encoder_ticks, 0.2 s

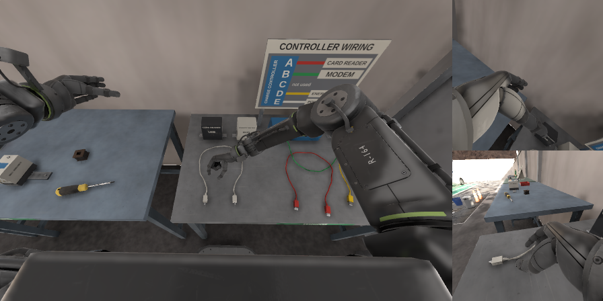R joints 89 8 -147 79 35 32 97, 415 54 76, -59 33 -74, 49 87 0, 18, tips 13 18 104, 13 61 105, 5 37 62, -8 34 56, -18 33 50. L joints -10 74 30 141 52 -64 121, 468 294 431, 62 -64 -45, -67 -73 11, 81, tips 13 10 103, 18 -89 104, 3 -89 105, -11 -90 102, -24 -88 86. Torso joints 824. Base. Camera 126 3 663, 57 1 -82, 2 -100 0
3061,2136,381,2947,2447,2415,3157,18,13,18,104,13,61,105,5,37,62,-8,34,56,-18,33,50,1935,2885,2386,3654,2642,1319,3425,81,13,10,103,18,-89,104,3,-89,105,-11,-90,102,-24,-88,86,824,0,0,2048

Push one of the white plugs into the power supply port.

3024,2067,380,2830,2310,2536,3230,19,13,18,104,13,61,105,5,37,62,-8,34,55,-18,33,50,1935,2885,2386,3655,2642,1319,3425,81,13,10,103,18,-89,104,3,-89,105,-11,-90,102,-24,-88,86,824,0,0,2048
